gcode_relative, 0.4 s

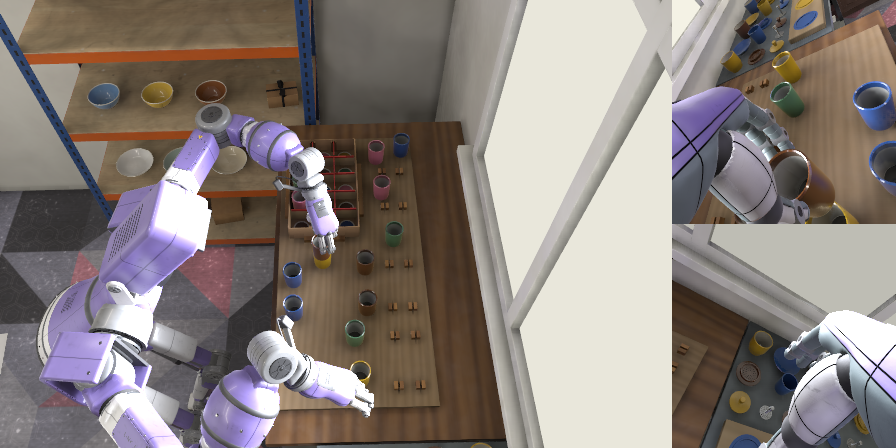R 555 -174 357, 0 0 -100, 100 0 0, 96, tips 15 -12 123, 21 106 124, 4 106 125, -13 107 122. L 439 290 169, 1 0 -100, -54 84 -1, 44, tips 15 -17 125, 24 -76 126, 6 -76 125, -10 -43 56. Base. Camera 632 -547 1506, -10 55 -83, 99 15 -2

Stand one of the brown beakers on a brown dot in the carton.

T2 G91 G1 X-48.1 Y73.8 Z-2.6 A0.5 B0.2 C8.7 S29.0
